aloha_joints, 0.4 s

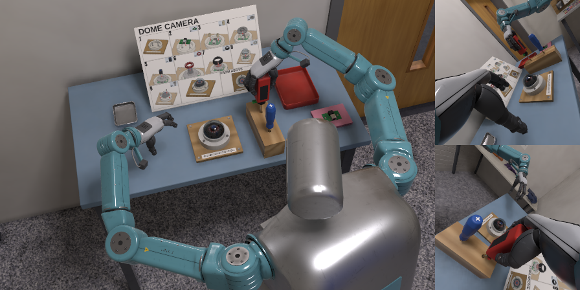R joints 102 36 -67 72 106 -82 -37, 595 -170 187, 0 0 -100, 26 96 0, 36, tips 15 22 124, 23 73 125, 7 73 125. L joints 86 45 -58 76 114 -62 -46, 623 178 151, 14 -35 -93, -35 86 -37, 90, tips 15 6 125, 24 -99 126, 6 -100 125. Torso joints 225. Base. Camera -343 524 1487, 51 -28 -81, -53 -85 -4
[1.494, 0.777, -1.020, 1.329, 1.988, -1.088, -0.811, 0.94, 0.015, 0.006, 0.125, 0.024, -0.099, 0.126, 0.006, -0.100, 0.125, 1.773, 0.633, -1.172, 1.257, 1.843, -1.439, -0.652, 0.38, 0.015, 0.022, 0.124, 0.023, 0.073, 0.125, 0.007, 0.073, 0.125, 0.225, 0.000, 0.000, 0.000]

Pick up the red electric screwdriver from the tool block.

[1.493, 0.778, -1.019, 1.328, 1.989, -1.088, -0.812, 0.93, 0.015, 0.005, 0.124, 0.024, -0.099, 0.125, 0.006, -0.100, 0.126, 1.905, 0.546, -1.150, 1.201, 1.814, -1.500, -0.475, 0.22, 0.017, 0.049, 0.117, 0.022, 0.058, 0.122, 0.006, 0.060, 0.121, 0.225, 0.000, 0.000, 0.000]
